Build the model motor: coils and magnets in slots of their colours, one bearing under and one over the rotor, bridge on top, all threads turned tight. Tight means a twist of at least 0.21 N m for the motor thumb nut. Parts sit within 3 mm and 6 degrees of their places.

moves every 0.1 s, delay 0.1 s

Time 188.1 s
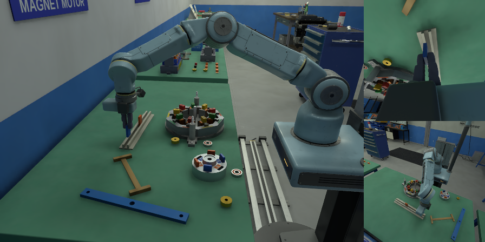C525 R455605459500600500402500518007e530526478

R543492479500512500500e523464498
R550497475500513500500
R551499474500514499500
R552500474500515499500
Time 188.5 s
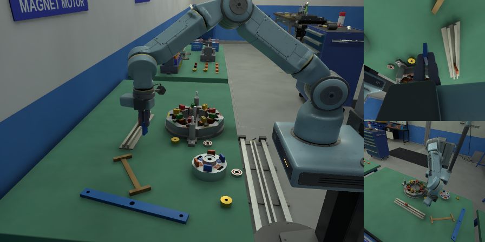C525 R472600450500600500406499534007e540511477

R552500474500514500500
R551500475500514500500
R550501475500514499500
R544504478500512499500
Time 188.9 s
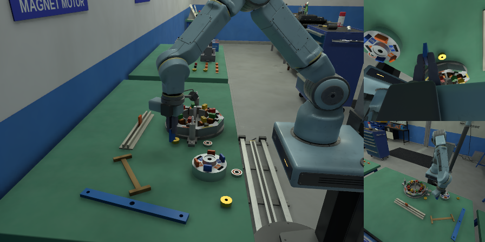C525 R495600439500600500416500554007e551498470

R537509482500510500500
R526514487500507500500
R515515492500504499500
R507512497500502499500
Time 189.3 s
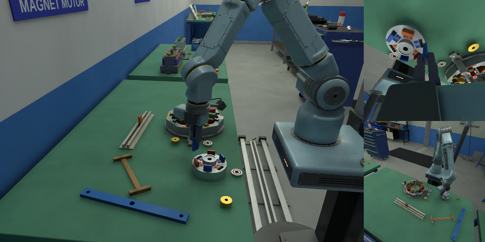C525 R511604430500600500425500566007e557493464

R502506499
hold
hold
R500500500
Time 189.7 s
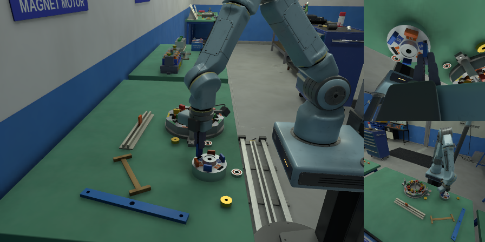C525 R513607429501600500426500567007e556494462

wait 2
R500501500
R499503500
R499505500
R500505499
R501505499
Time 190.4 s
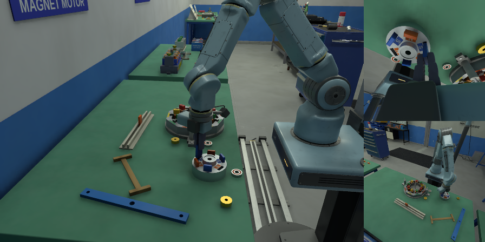C525 R513608429501600500426500567007e555495462

R500506500
R500506501500501500500
R500506501
R500506500
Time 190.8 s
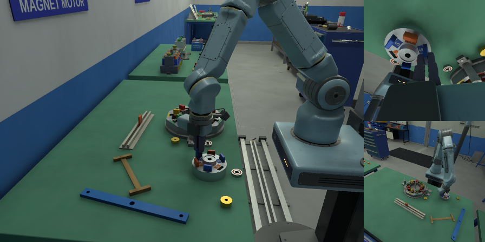C525 R513611429500600500426500567007e554496461

R500506500
R500507500
R500507501
R500507501
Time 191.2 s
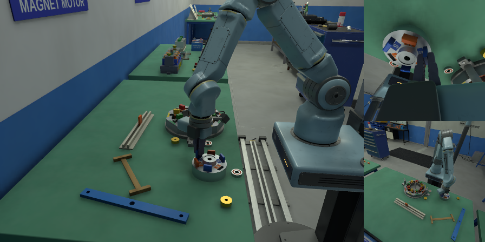C525 R513613429500600500426500568007e552497460

R500506500
R500506500
hold
hold
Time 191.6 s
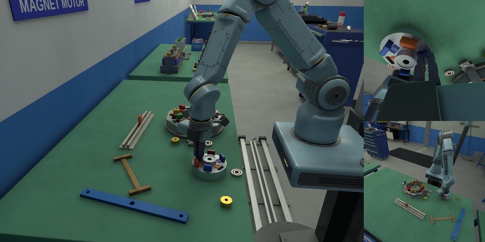C525 R513615429500600500426500568007e551498460

R500501501500500500510
hold
R500500500
R501495499
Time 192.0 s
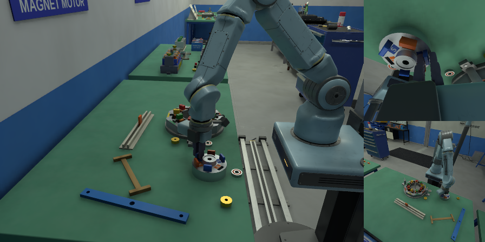C525 R513616429500600500426500568015e551499460

R501490499
R500484500
R497481503500499500503
R491486511500497500500
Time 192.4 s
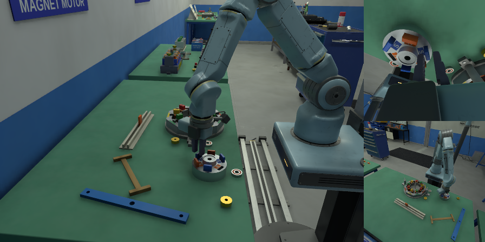C525 R513612429500600500426500568017e553496461

R483493521500495500500
R473498533500492500500
R466500542500490500500
R463501546500489500500
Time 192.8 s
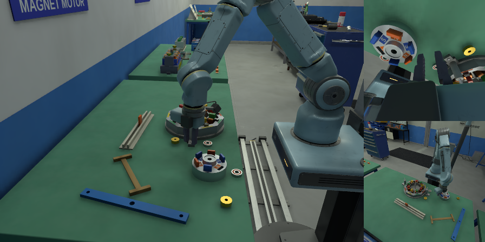C525 R506607438500600500421500562020e553496468

R462500546500488500500
R462500546500488500500
R462500547500488500500
R463501547500488500500
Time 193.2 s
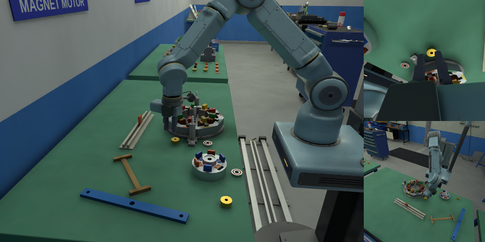C525 R489608459501600500412500547020e547503482

R463500546500488501500
R463500545500488501500
R463500545500489500500
R466501542500490500500
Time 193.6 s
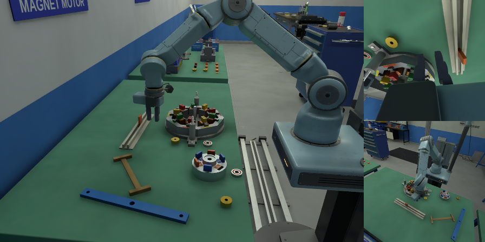C525 R475608477500600500405500532020e541513493

R471501535501491501500
R480500525501493501500
R488501515500496500500
R494502507
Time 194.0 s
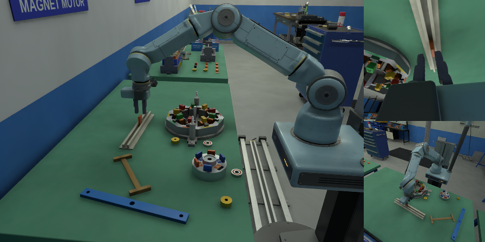C525 R462608494500600501402500518020e536524499

R498504502
R500503500
hold
hold
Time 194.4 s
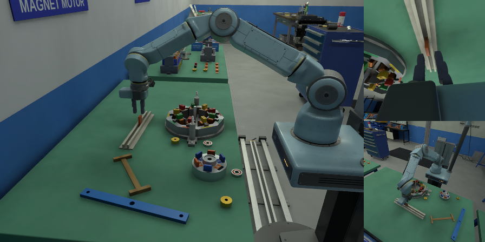C525 R459609497500600500401500516020e535526500

hold
R500501499500499500500
R500503500
R500508500
R500511500
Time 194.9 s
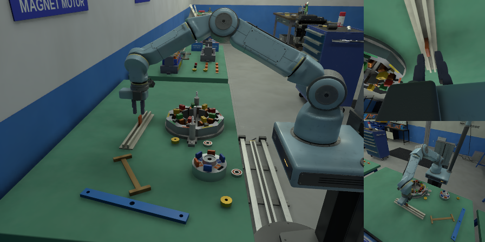C525 R459610497500600500401500515020e535527500

R499512500
R498510500
R498506500
R499503500500500500480
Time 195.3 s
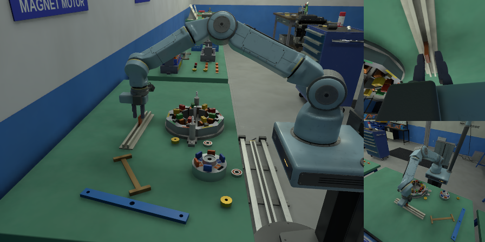C525 R459615497501600500401501515020e533529500

hold
hold
hold
hold
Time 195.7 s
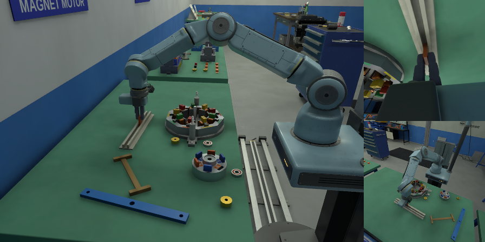C525 R459615497501600500401501515007e533530500

hold
R500499500
R500497500
R500492500
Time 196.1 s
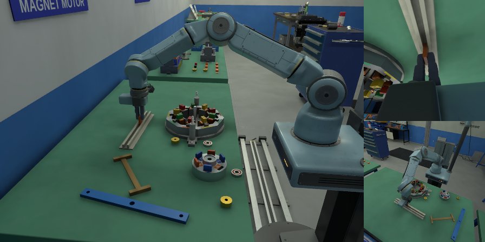C525 R459615497501600500401501515007e533530500

R501481499e505491502
R503470497
R510464490500502500500
R517464479500505500500
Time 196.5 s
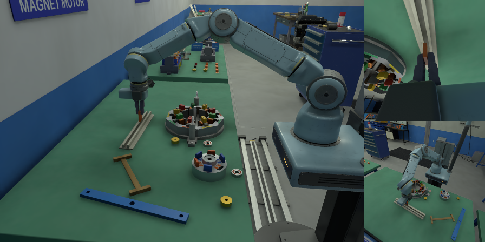C525 R459607497500600500401500515007e535526500

R527473468500507500500
R535484460500508500500
R539493456500509500500
R539497455500510499500
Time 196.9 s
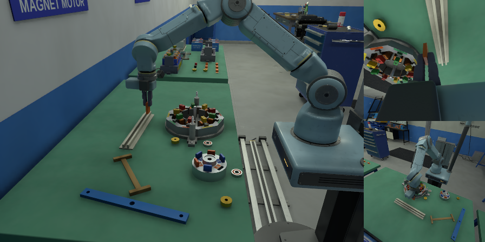C525 R470596484500600500403500524007e544510495

R539500454500510499500
R540500454500509500500
R540500455500509500500
R540500455500510500500
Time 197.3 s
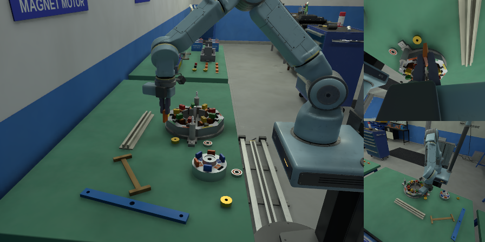C525 R488595463500600501408500538007e552498485

R540500454500510500500
R539499454500509499500
R539499454500510499500
R539500455500510500500
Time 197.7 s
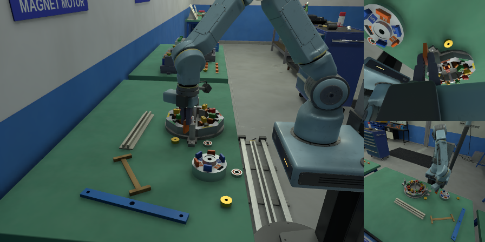C525 R505595443500600501414500552007e560491473

R539502456499509500500e512493477
R535506460499508500500e507497479
R528515467500507500500
R521522475500505500500
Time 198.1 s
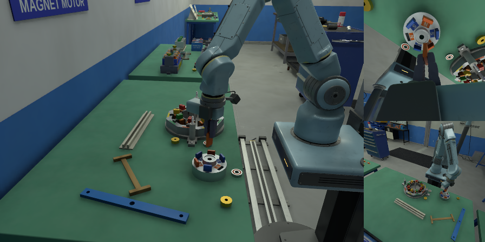C525 R522596423500600500422500563007e565487462

R512523485500503499500
R506519494
R503513498
R500506500
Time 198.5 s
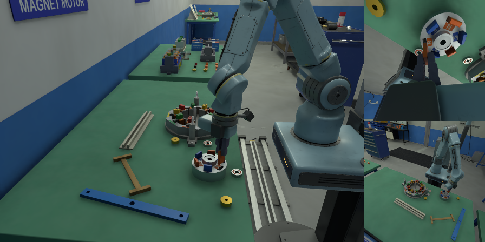C525 R528605416501600500426500567007e562491454

hold
hold
R500500500
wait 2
R500501499500501500500
R500503499
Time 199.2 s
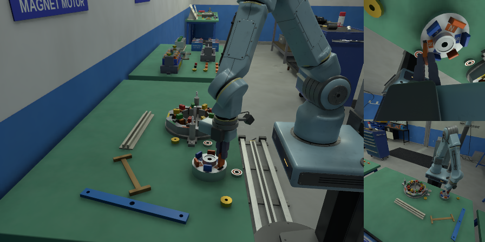C525 R528607415500600500426500567007e561491454

R499504499
R499505500
R500505500499500501500
R500506500
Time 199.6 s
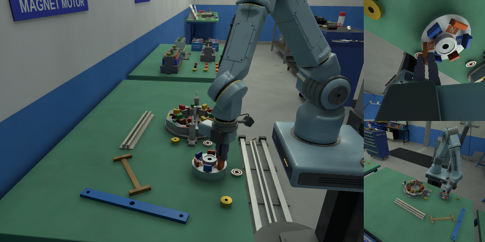C525 R528609415501600500426500568007e560492453

R500506500500500500500
R500506500
R500506500
R501507500
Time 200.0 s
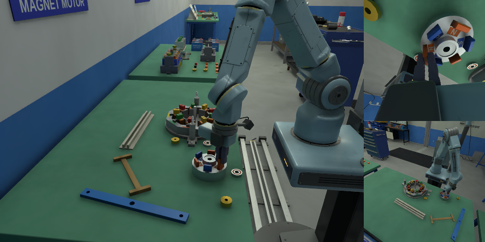C525 R528611415500600500426500568007e558493452

R501507500
R500506500
R500506500
R500507500
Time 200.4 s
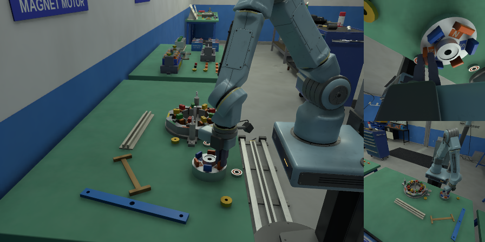C525 R528613415500600500426500567007e557495451

R501506500
R501504500
hold
hold
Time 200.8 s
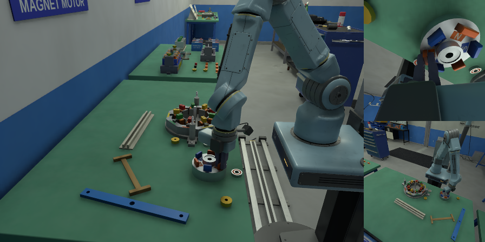C525 R528616415500600500426500567007e556496450

R500500500
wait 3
R500500500500500500510
R500500500500500500505
hold
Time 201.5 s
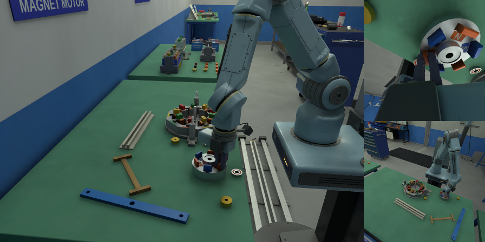C525 R528616415500600500426500568012e556496450

hold
hold
R500497500
R501493500
R501485500500501500500
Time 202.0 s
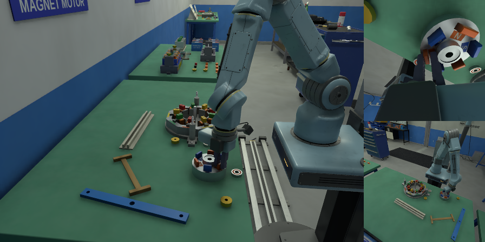C525 R528615415500600500426500568012e556495450

R500479503500502500532
R497482512500509500500
R495490523500518500500
R493497536500529500500
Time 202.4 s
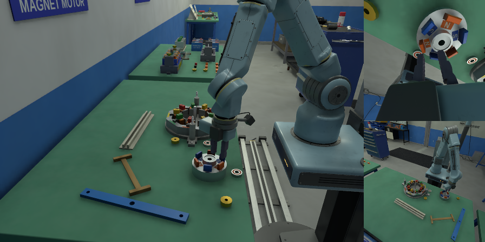C525 R527607419500600500434500575032e561491454

R491499547500538500500
R490502552500542499500
R490505553500542499500
R491513549500540500500
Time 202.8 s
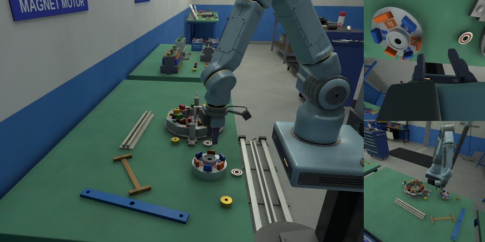C525 R524608439500600500485500599044e564488461

R492521543501535500500
R493524532501526500500
R496521521500517500500
R499514510500508500500
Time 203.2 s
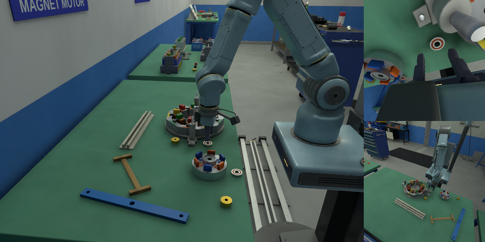C525 R521616456500600500532500595044e558492465

R499508504
hold
R500500500500500500500
hold
R500500499
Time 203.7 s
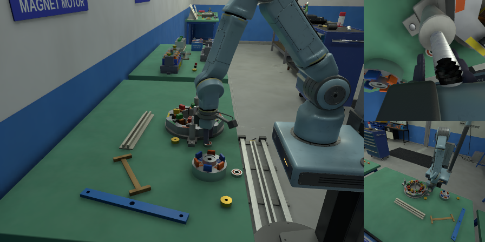C525 R521619458501600500536500593044e555494466

hold
R500502500
R500504500500499500500
R500506500
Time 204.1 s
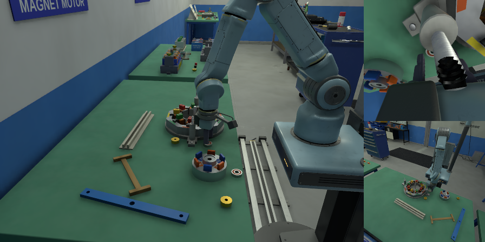C525 R521620458501600500536500593044e555494466

R501508501501499500500
R501508502
R501505501500500500460
R500502501500500500460
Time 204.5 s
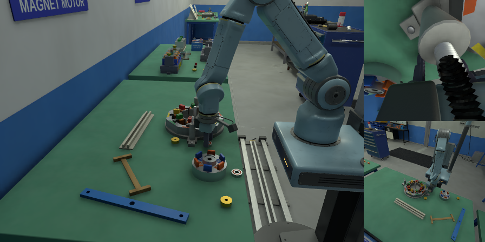C525 R521623458501600501535499594044e553496465

R500500501500500500460
R500500500500500500466
hold
hold
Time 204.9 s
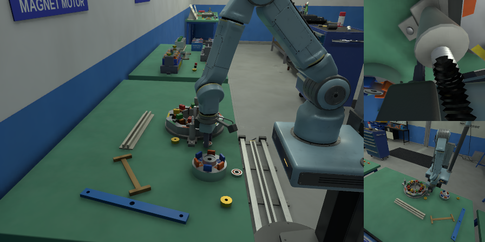C525 R521623458501600501535499594030e552497465

hold
R500497500
R500494500
R500484501
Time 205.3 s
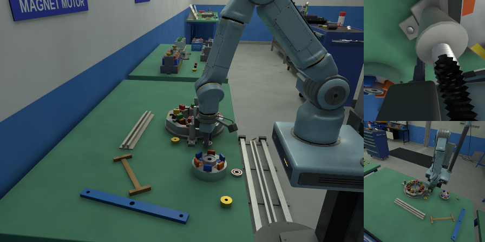C525 R521622458500600501535499594030e553496465

R500472502
R498462508
R495457516
R491461531
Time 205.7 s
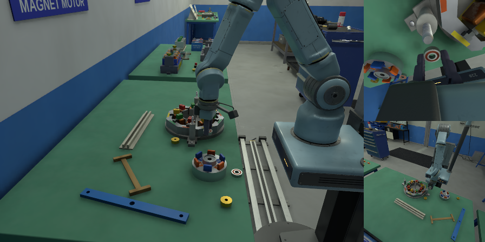C525 R520609461500600501535499594030e561490468

R488470544
R486483552
R485493555
R487498550
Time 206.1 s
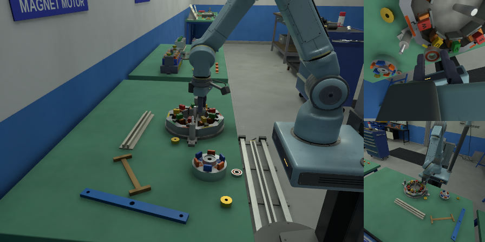C525 R515598481501600500535499594030e569485478

R489500541e496506524
R493502527e496506518
R495504516e496505510
R498505507e496503504
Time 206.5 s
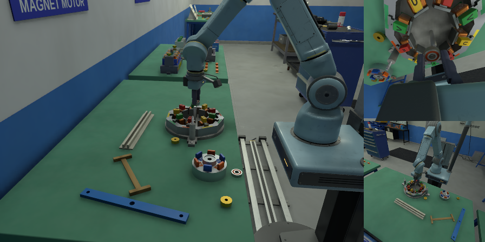C525 R511598497501600500535499594030e567488488

R500506502e496502501
R500504500
hold
hold
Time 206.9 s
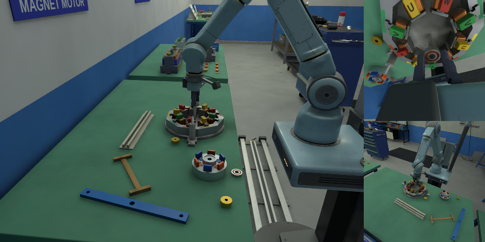C525 R511600498501600501535499594030e566489489

hold
R500501500
R500503500499501500500
R500504500
R500505501
R500506500
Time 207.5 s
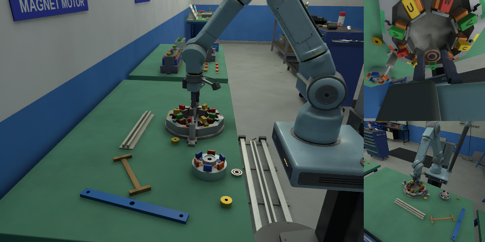C525 R511601498501600500536500593030e565489489

R500506500
R500505500
R500507500
R500508499
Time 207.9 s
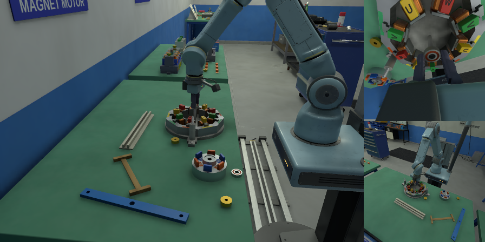C525 R511603498500600500536500593030e564490490

hold
hold
hold
R500504500
R500506500
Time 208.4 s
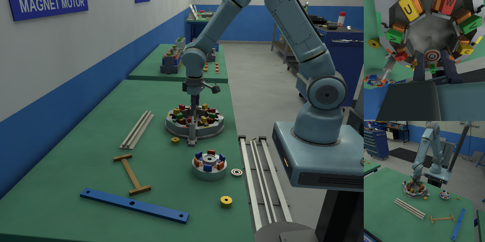C525 R511604498501600500536500593030e563491490

R500513499
R500521499
R500525500
R500525499
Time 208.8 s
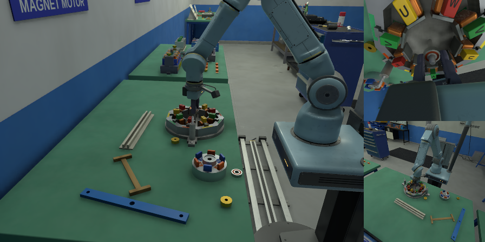C525 R511610498501600500536499593028e561493490

R500522499
R500518499
R500512499
R500507499
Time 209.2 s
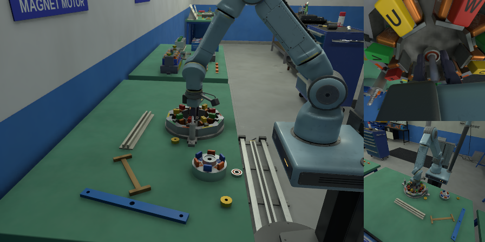C525 R511617498501600500536500593028e556497491

R500505499
hold
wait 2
R500502499
R500501499500499500512
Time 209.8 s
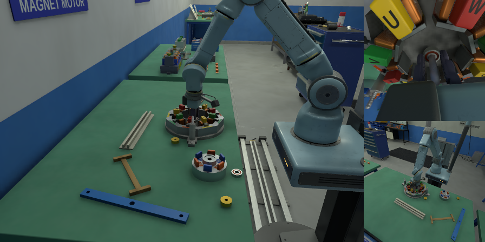C525 R511618498501600500536500593028e555498492

hold
hold
R500500500
R500499500
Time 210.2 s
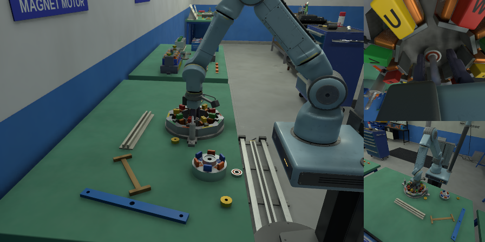C525 R511618498501600500535499594041e555498491

R499496499
R499492498
R499481498
R500469499500500500505
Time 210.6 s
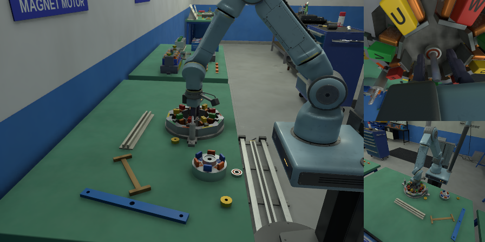C525 R511615497501600500535500594041e556497491

R501461497500501500500
R501460492
R501469479500503500500
R503480465500505500500
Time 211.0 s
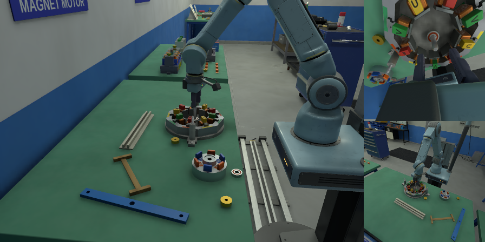C525 R511599495500600500537499593046e565489487

R504491452500507500500
R504497444499508500500
R505500439499508500500
R505500439500508500500
